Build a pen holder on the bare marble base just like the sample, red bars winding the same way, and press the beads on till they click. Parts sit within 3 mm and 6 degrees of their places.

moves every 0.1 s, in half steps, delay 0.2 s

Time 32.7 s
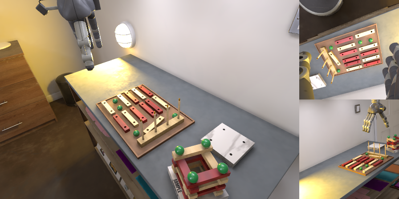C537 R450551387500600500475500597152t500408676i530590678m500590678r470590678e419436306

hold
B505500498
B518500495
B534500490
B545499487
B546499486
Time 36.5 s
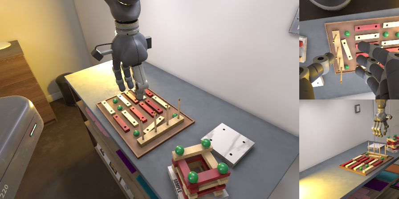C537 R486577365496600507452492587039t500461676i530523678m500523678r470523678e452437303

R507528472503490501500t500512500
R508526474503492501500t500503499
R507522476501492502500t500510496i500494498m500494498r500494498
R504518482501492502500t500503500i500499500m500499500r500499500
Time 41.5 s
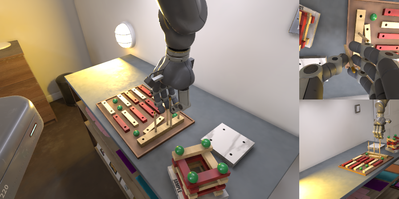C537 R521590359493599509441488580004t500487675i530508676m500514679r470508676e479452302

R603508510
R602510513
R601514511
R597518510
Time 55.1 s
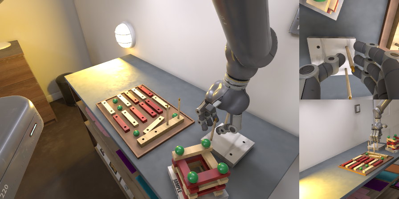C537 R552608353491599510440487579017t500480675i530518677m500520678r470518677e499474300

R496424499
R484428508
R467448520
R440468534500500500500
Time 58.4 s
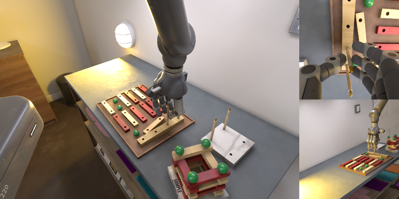C537 R514608373493599509442488581007t500483675i530513678m500514678r470513678e484462316

Rt500501500i500500499m500498499r500500499
Rt500504498i500500499m500497498r500500499
Rt500508497i500499499m500495498r500499499
R500498500
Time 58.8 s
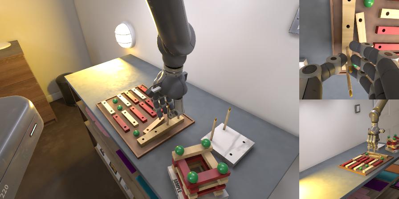C537 R514608373493599509442488581006t500484676i530509678m500513679r470509678e484462316

R500484500i500498499r500498499
R502466499m500494498
R508454497m500493498
R515452495i500499500r500499500
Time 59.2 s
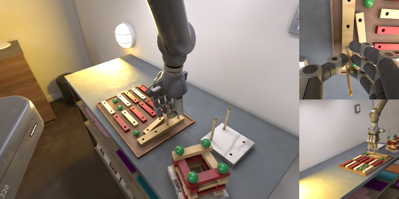C537 R514606373493599509442488581004t500486675i530508677m500513679r470508677e483460315

R541456485500498500500
R567466474
R586476467
R592484465
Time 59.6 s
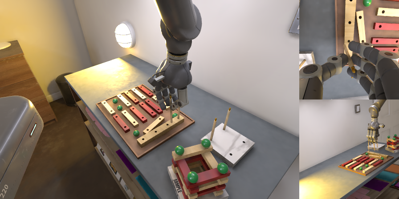C537 R521596371494599509442489580004t500486675i530507676m500513679r470507676e482457309

R594490465
R596494464499498498500
R596498464
R596500464
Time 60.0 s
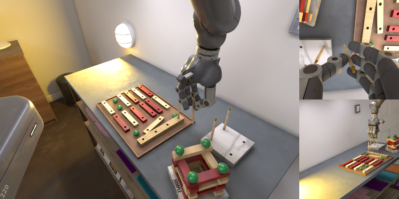C537 R541593363493599509441488580004t500486675i530507676m500513679r470507676e490463304

R596504464
R596506464
R592512467500498500500
R587516469
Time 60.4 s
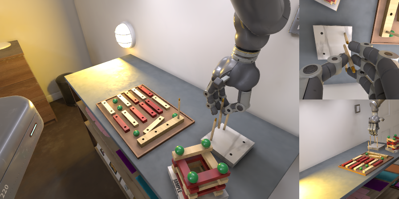C537 R562593355493599509441489580004t500486675i530507676m500513679r470507676e499474302

R567520474m500492497
R543518483501500497500
R519512493
hold
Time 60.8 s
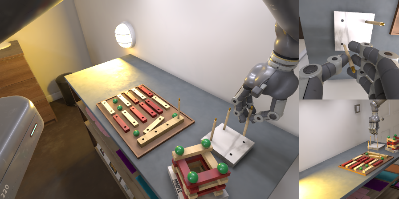C537 R579597349492599509440488579004t500486675i530507676m500513679r470507676e506486301

hold
hold
hold
hold
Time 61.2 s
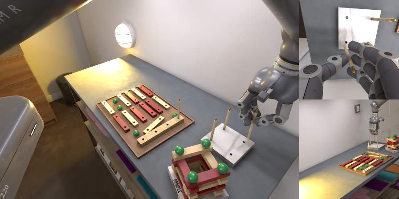C537 R580598349493599509440488579004t500486675i530507676m500513679r470507676e506487301

R499516498505500502500
R499530498509500507500
R501532497507500508500
R500524500506500504500
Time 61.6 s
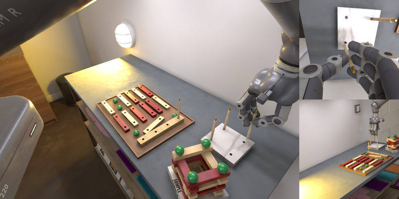C537 R580601349491599512440485579004t500486675i530507676m500513679r470507676e507490300

R498516501
R499510498
R500506500
hold
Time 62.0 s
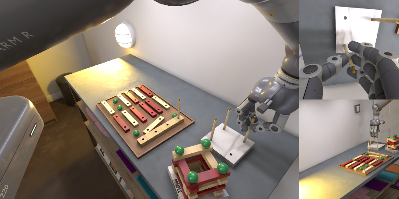C537 R580605349489598515441481578004t500486675i530507676m500513679r470507676e509493299

hold
hold
R502506499
R500514500
R500516500
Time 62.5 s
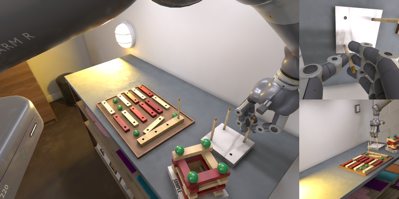C537 R580605349489598515441481578004t500486675i530507676m500513679r470507676e509494299

R500512500
R500506500t500504499m500491496
hold
hold
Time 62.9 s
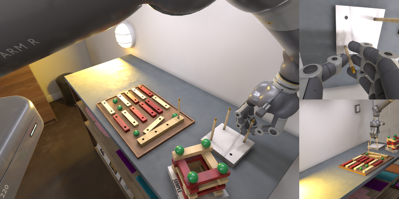C537 R580608349489598515441481578004t500486675i530507676m500513679r470507676e510495299

Rt500504499m500494498
Rt500501499m500498499
Rt500499500i500501500m500501500r500501500
Rt500498500i500503500m500502500r500503500
Rt500497500i500504500m500503500r500504500
Rt500495500i500505500m500504500r500505500
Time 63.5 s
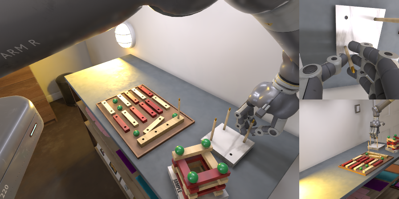C537 R580608349489598515441481578007t500485676i530507676m500515679r470507676e510495299

Rt500494500i500509501m500505499r500509501
Rt500496500i500508501r500508501
Ri500506501r500506501
Ri500503501r500503501
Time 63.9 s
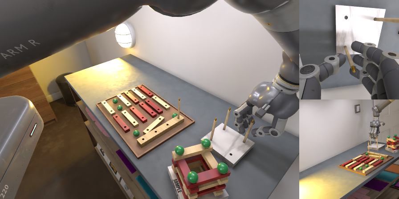C537 R580608349489598515441481578017t500479676i530516677m500519678r470516677e510495299

R499498498t500499500
R499486498i500501500r500501500
R500466500i500501500m500499500r500501500
R500442500
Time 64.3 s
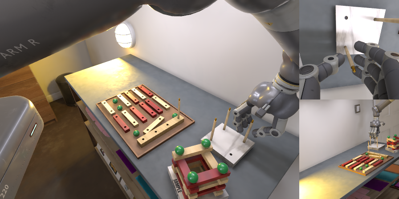C537 R580607349489598515441481578019t500478676i530519678m500520678r470519678e509494299

R498426501
R486434507498500501500
R472450518
R450468533497500499500
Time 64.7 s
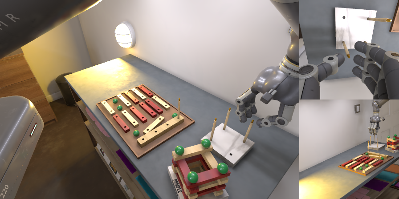C537 R579593349489598515441482578018t500478676i530519678m500519678r470519678e506486298

R429478544
R416488551497502499500
R415494553497502499500
R413500554497500499500
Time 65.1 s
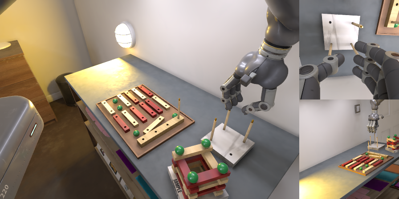C537 R565588358491599513441484579018t500478676i530519678m500519678r470519678e499474301

R415502553497500499500
R413506554497502499500
R415508553497502499500
R416510551497500499500
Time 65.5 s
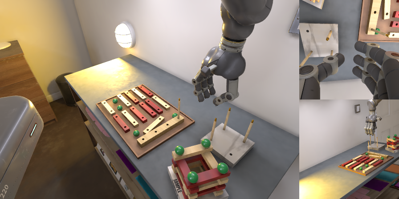C537 R546589370493599511442486580018t500478676i530519678m500519678r470519678e491465307

R420510549497500499500
R437508539
R458506525
R481502511
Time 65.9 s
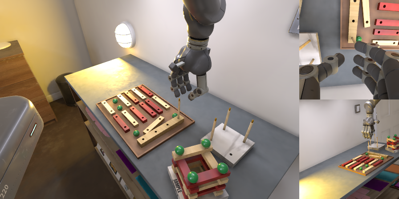C537 R529591381494599509442489580018t500478676i530519678m500519678r470519678e485461314

R495500504500500500500
hold
R500500500
hold
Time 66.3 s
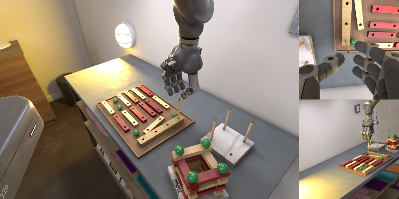C537 R527591382494599509442489581018t500478676i530519678m500519678r470519678e484461315

hold
R499516498
R499536498
R500556500
R500566500
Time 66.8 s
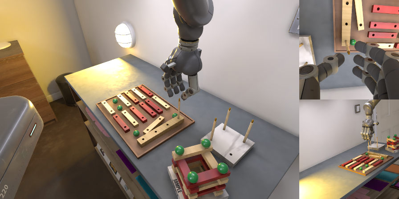C537 R526595382494599509442489581018t500478676i530519678m500519678r470519678e485463315

R500558500500500500500
R500542500
R499522498
hold
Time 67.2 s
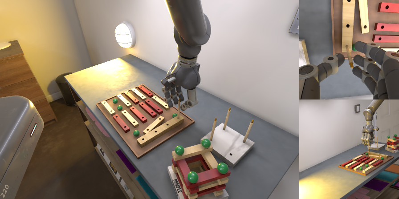C537 R526608382493599509442489581018t500478676i530519678m500519678r470519678e489470319

hold
hold
Rt500504500i500496500m500496500r500496500
hold
Rt500504500i500495500m500495500r500495500
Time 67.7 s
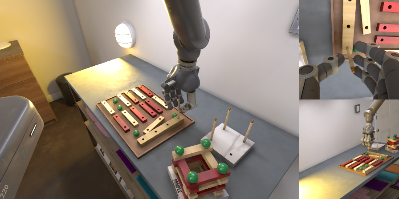C537 R526608382494599509442489581018t500478676i530519678m500519678r470519678e490470319

Rt500504500i500495500m500495500r500495500
Rt500504500i500495500m500495500r500495500
Rt500504500i500495500m500495500r500495500
Rt500499500i500495500m500500499r500495500
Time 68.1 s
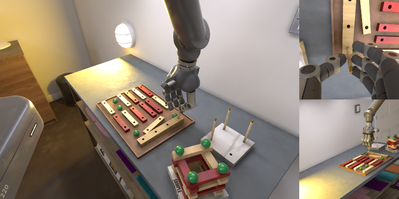C537 R526608382494599509442489581007t500483676i530513678m500513678r470513678e490470319

Rt500501500i500500499m500499500r500500499
Rt500503498i500500499m500497499r500500499
Rt500507498i500499499m500496499r500499499
R500496500t500508497i500498499m500495498r500498499
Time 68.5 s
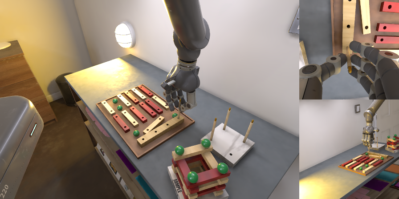C537 R526608382494599509442489581006t500484676i530509677m500513678r470509677e490470319

R500482500
R500462500m500494498e484478497
R503440497t500505498i500499500m500493498r500499500
R506426492
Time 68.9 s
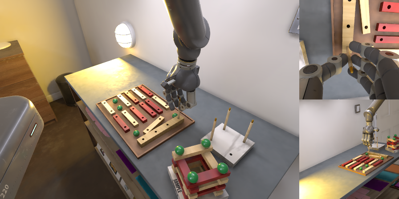C537 R526606382494599509442489581004t500486675i530508676m500513679r470508676e488467318

R516418479
R527416467
R540422452499498503500
R551430440
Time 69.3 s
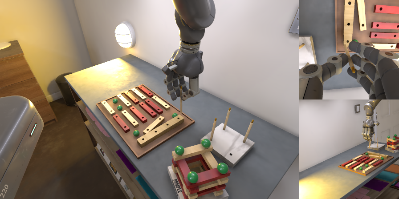C537 R529589379494599510442489581004t500486675i530507676m500513679r470507676e483458311

R560442430
R566456424
R569474418
R569488418500498500500
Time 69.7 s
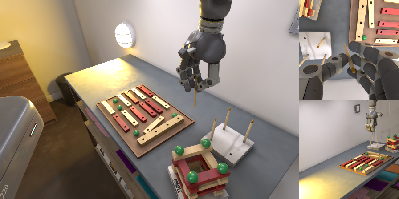C537 R540575365493599509441489580004t500486675i530507676m500513679r470507676e482455302

R564508424m500492497
R558526431
R549544440
R542556451
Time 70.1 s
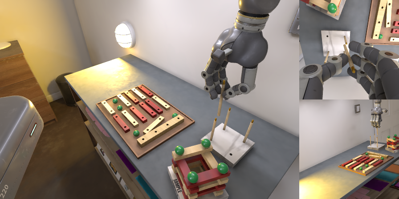C537 R555574348493599509440488579004t500486675i530507676m500513679r470507676e488458294

R532572463
R522582473
R512574485
R504554494499498498500
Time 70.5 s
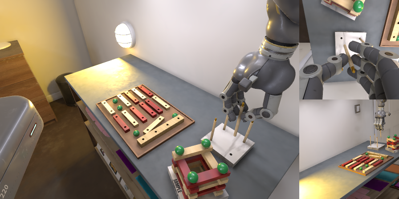C537 R563588338492599509440488579004t500486675i530507676m500513679r470507676e496468292

R500526500
R498508501
hold
hold
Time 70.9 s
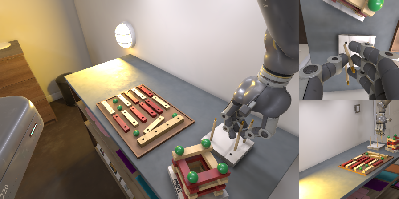C537 R565598337493599509440489579004t500486675i530507676m500513679r470507676e499471292

hold
R500516500505500502500
R500530500509500507500
R501532497508502506500
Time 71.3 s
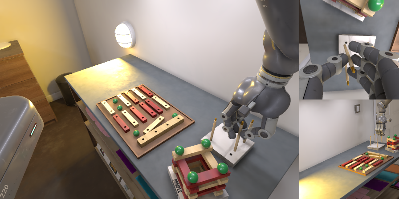C537 R564598337493599509440488579004t500486675i530507676m500513679r470507676e499472291

R501522497505502502500
R498516501
R500512500
hold
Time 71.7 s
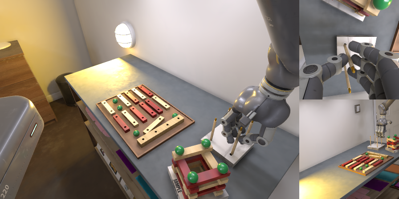C537 R564604337489598514441482579004t500486675i530507676m500513679r470507676e502477289

Rt500504499m500491496
hold
hold
R500508500
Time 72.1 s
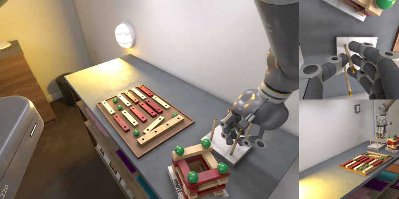C537 R564605336489598514441482579004t500486675i530507676m500513678r470507676e503477289

R498516501
R500516500
R500512500
R500506500
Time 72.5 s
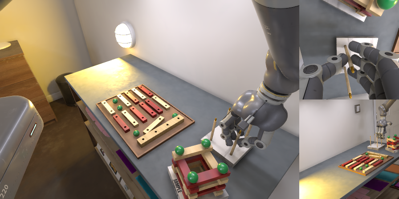C537 R564607337489598514441482579004t500486675i530507676m500513678r470507676e503479289

hold
hold
Rt500502499m500496498
Rt500501500m500499500
Rt500498500i500502500m500501500r500502500
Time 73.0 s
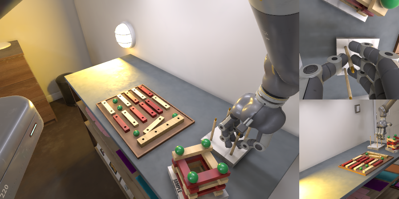C537 R564609337489598514441482579004t500486675i530507676m500513678r470507676e504479289

Rt500497500i500503500m500502500r500503500
Rt500496500i500505500m500504499r500505500
Rt500492500i500510501m500507500r500510501
Ri500510501m500506500r500510501
Ri500508501r500508501
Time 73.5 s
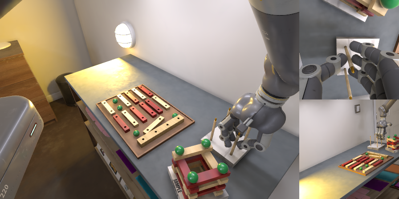C537 R564608337489598514441482579011t500483676i530511676m500516678r470511676e504479289

hold
hold
R500490500i500501500r500501500
R500472500
